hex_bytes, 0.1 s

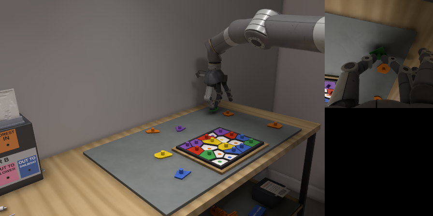R 236 428 1284, 0 100 0, 67 0 74, 9, tips 0 -18 176, 30 110 168, 0 15 178, -30 111 168. Base. Camera 487, -1 32 95, 100 4 0

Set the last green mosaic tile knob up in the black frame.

7A775F7A380280170CFFF800800800800800800800800800800800800800800800
